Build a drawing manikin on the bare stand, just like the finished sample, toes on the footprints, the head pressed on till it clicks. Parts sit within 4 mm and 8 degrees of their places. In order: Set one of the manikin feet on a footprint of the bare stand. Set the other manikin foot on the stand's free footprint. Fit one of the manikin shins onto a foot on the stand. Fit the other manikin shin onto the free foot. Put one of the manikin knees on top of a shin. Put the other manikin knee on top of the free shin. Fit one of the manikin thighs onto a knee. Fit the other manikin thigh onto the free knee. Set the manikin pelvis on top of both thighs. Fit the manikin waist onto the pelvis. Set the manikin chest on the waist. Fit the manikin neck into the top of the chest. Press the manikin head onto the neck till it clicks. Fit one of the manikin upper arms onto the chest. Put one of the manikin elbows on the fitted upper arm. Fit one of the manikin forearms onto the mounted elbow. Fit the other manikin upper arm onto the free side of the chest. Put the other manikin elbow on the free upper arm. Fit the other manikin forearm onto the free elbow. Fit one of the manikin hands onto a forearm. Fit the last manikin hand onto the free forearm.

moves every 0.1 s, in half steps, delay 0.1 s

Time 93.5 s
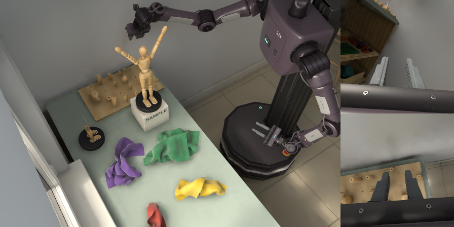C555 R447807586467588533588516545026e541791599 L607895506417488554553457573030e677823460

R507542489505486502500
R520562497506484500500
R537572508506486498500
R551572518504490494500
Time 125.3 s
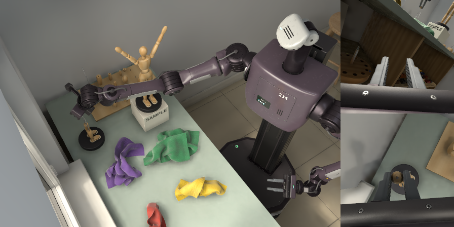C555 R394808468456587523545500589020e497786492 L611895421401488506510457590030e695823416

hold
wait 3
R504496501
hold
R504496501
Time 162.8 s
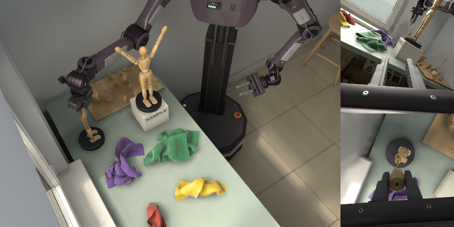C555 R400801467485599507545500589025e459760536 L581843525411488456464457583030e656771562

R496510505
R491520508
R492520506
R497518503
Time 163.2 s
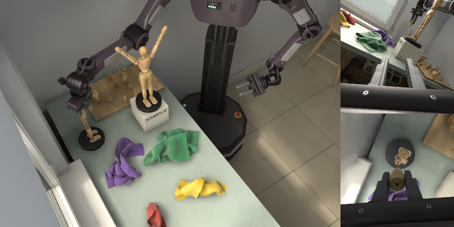C555 R399804467485599508545500589025e458759536 L581843525411488456464457583030e656771561

R500514503
R503510503
R503510503
R503510503
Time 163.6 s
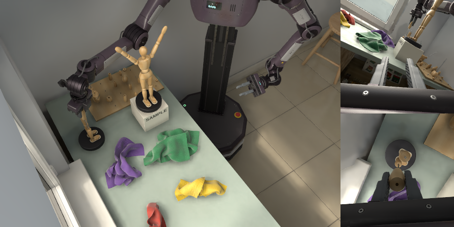C555 R399807467485599508545500589025e458760537 L581843525411488456464457583030e656771561

R502508501
R500510500
hold
R502500501
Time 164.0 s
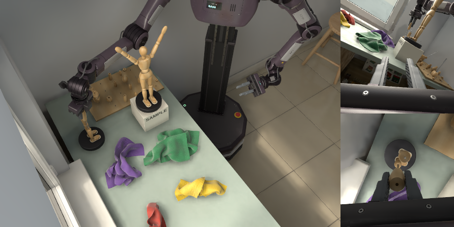C555 R399810467485599508545500589025e458760537 L581843525411488456464457583030e656771561

hold
hold
R502514501
R502534501
R502554501
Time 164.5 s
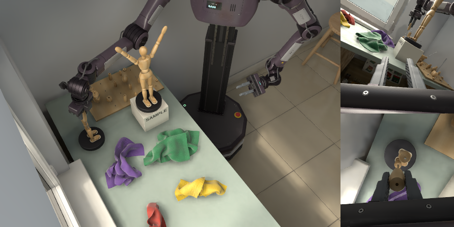C555 R399813467485599508545500589025e458760537 L581843525411488456464457583030e656771561

R502564501
R502556501
R502540501
R502524501e505498494
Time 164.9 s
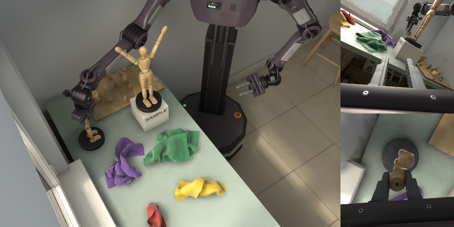C555 R399824467485599508545500589025e457759537 L581843525411488456464457583030e656771561

R502514501
R502506501
hold
hold
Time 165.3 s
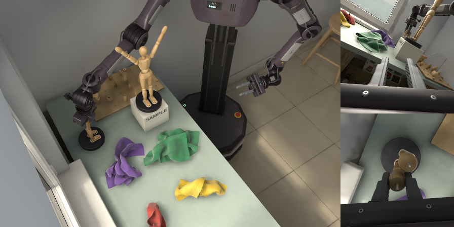C555 R399829467485599508545500589025e458759536 L581843525411488456464457583030e656771562

R502498501500500500510
R502498501500500500507
hold
hold
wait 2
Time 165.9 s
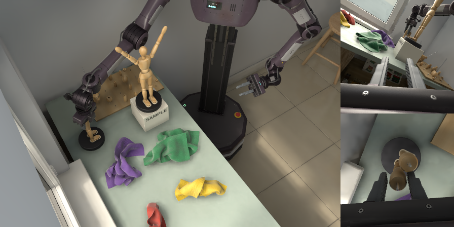C555 R399829467485599508545500589032e458759536 L581843525411488456464457583030e656771562

R503486503
R502466504
R503440503
R503412503
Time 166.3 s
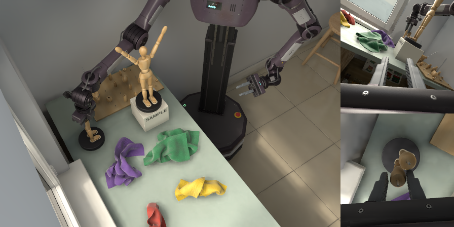C555 R399821467485599507545500589032e458760537 L581843525411488456464457583030e656771562

R502400501
R502398501
R497416510502502504500
R485450524501504508500
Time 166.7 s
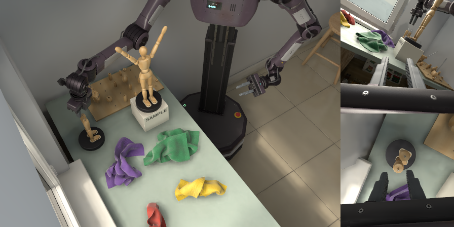C555 R399802467484598507545501589032e458760537 L581843525411488456464457583030e656771562

R484490547503506513500
R494524573506510518500
R512542588509514520516
R534544591510514516500
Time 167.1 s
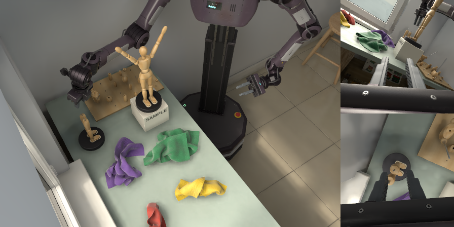C555 R396803479473596512551504586032e458766545 L581843525411488456464457583030e656771562

R544538578508512512500
R544530560507510511500
R533520538505508507500
R514508517
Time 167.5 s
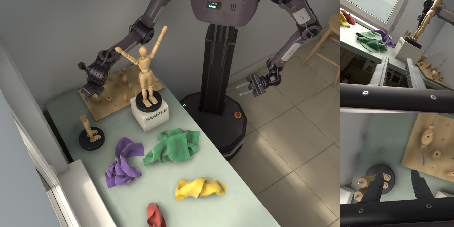C555 R405810495465592519557504582048e463776562 L581843525411488456464457583030e656771562

hold
hold
hold
R503498503 B501502497
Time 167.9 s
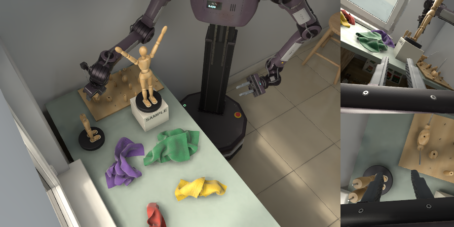C555 R406811496466592520558504581048e464777564 L581843525411488456464457583030e656771561

B504507486
B509514472
B514521458
B518527447
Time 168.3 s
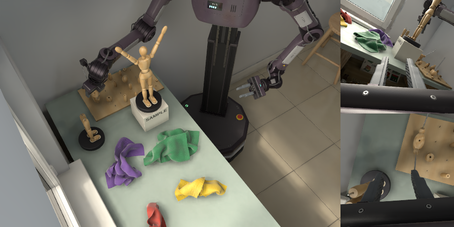C555 R404811504468592523565504576048e467777567 L581842519408488463471458586030e658771549

B520531438
B522534432
B523535430
B524534430
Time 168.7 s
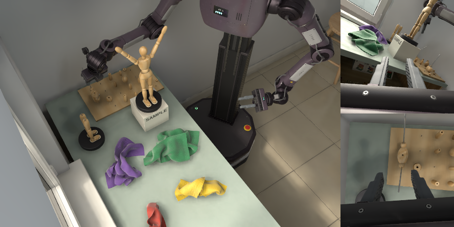C555 R403811523473592529579504561048e478777572 L579843502402488483489457590030e661771516

B522532434
B520529441
B516524451
B512518463
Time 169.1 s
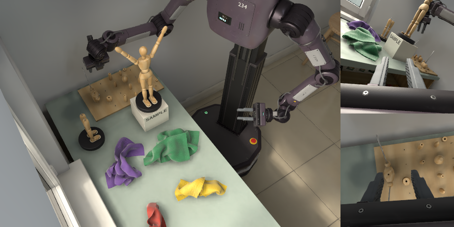C555 R405811538478592533588504547048e485777575 L575843488401488499504457590030e658771492

B507512476
B503505490
hold
R499500504
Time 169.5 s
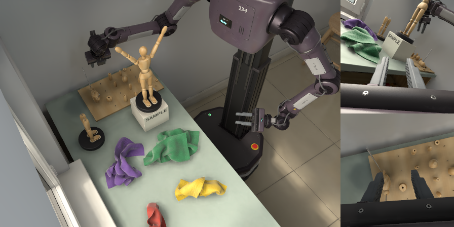C555 R406811544480592535591504542048e490777576 L573843484401488505510457590030e656771479

hold
hold
hold
hold
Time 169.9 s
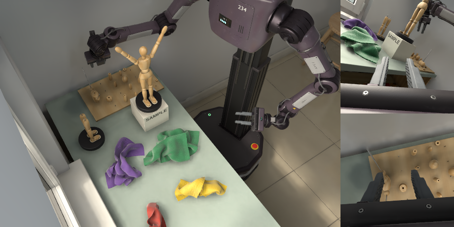C555 R406811545480592535591504542048e490777576 L572843484401488505510457590030e656771480

hold
hold
R527506509502504502500
R554514516502508502500
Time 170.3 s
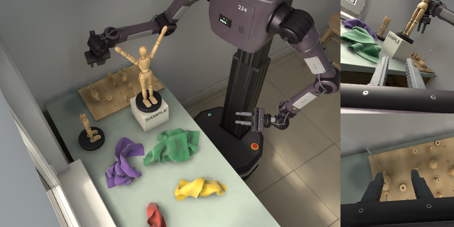C555 R408812545480591535591504541048e491778577 L572843484401488505510457590030e656771480

R579520525502508502500
R594522530501510504500
R599520535501510504500
R597516536500510502500
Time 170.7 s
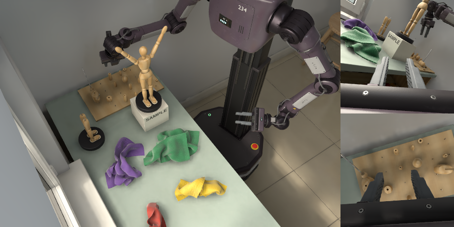C555 R427816551479590537594507535048e506782588 L573843484401488505510457590030e656771480

R599516539500510500500
R598514541504510499500
R594514544511508496500
R583516544516506493500
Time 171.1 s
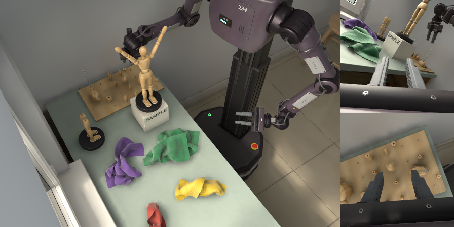C555 R448820560483589542596505528048e521781601 L573843484401488505510457590030e656771479

R557524531513504494500
R529528518509502496500
R511520508
hold
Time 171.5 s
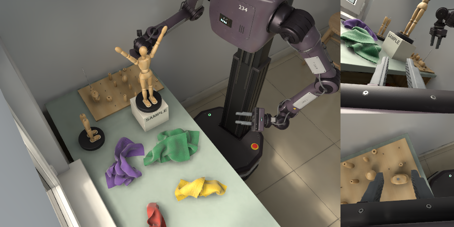C555 R457825565486586548596500527048e524779606 L573843484401488505510457590030e656771479

hold
hold
R502518500
R500538500
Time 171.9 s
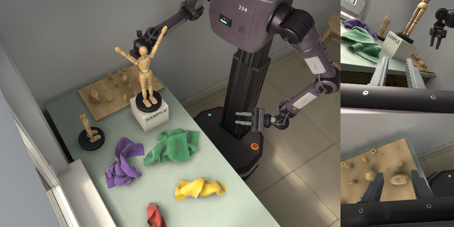C555 R456825565486586548596500527048e524779606 L573843484401488505510457590030e656771479

R500556502
R500570502
R502574500
R502568500
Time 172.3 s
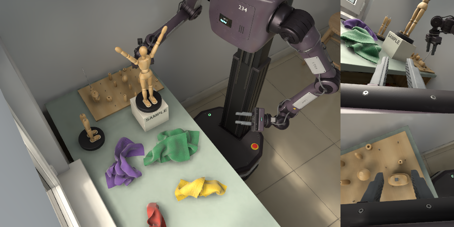C555 R456839565487586549596500527048e522778606 L573843484401488505510457590030e656771479

R500554500
R502540500
R502530500
R502524500
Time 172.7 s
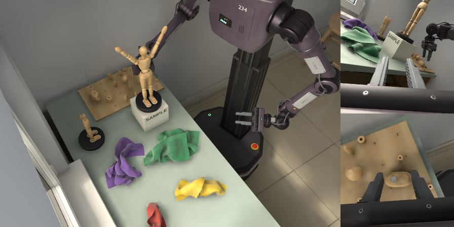C555 R456851565487586549596500527048e518778606 L573843484401488505510457590030e656771479

R500512502
hold
hold
R502500500500500500460
R502500500500500500460
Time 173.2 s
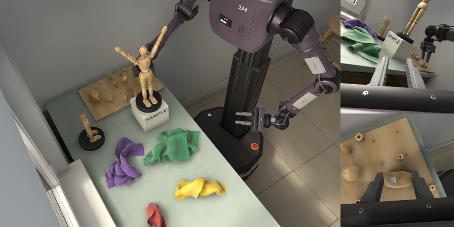C555 R456853565487586549596500527048e518778605 L573843484401488505510457590030e656771479

R502498500500500500460
hold
R502500502500500500460
hold
hold
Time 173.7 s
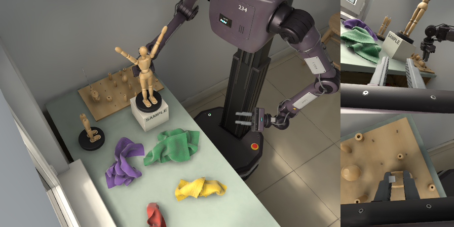C555 R456853565487586549596500527006e518778605 L573843484401488505510457590030e656771479

hold
hold
hold
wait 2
R500478500
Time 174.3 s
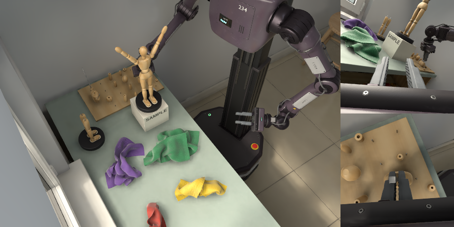C555 R456853565487586549596500527004e518778605 L573843484401488505510457590030e656771479

R500454500
R502426500
R504406501
R502400500500500500500
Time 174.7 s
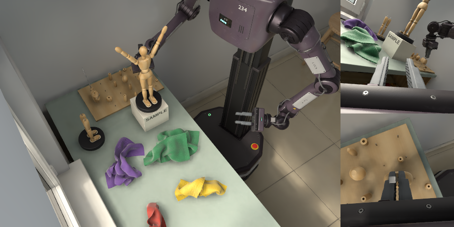C555 R456841565486587548596500527004e522778606 L573843484401488505510457590030e656771479

R496404501
R476426496501494504500
R454454485502486511500
R430478471501476514500
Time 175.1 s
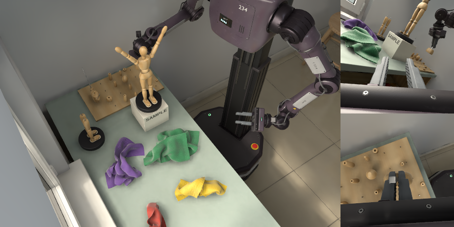C555 R453823564483586548595503530004e521779605 L573843484401488505510457590030e656771479

R416492458499470514500
R411496451500466512500
R412498447502466509500
R415496445503466507500
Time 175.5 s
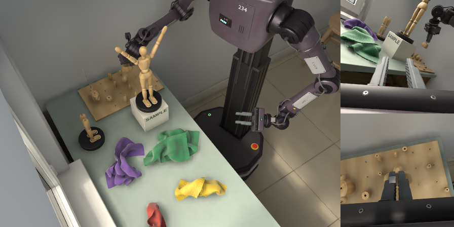C555 R437821556466583543587510549004e509777603 L573843484401488505510457590030e656771479

R417492444503464505500
R421488443504462501500
R426486439504464499500
R430482436502464498500
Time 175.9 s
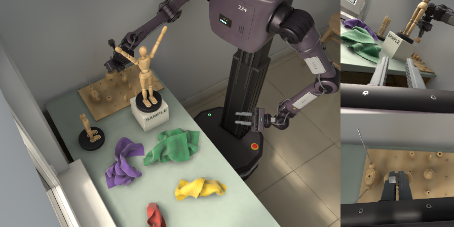C555 R417820543453581535570510570004e495775596 L573843484401488505510457590030e656771479

R433478433502464498500
R440474428500464498500
R447472425500464498500
R455468423498462498500
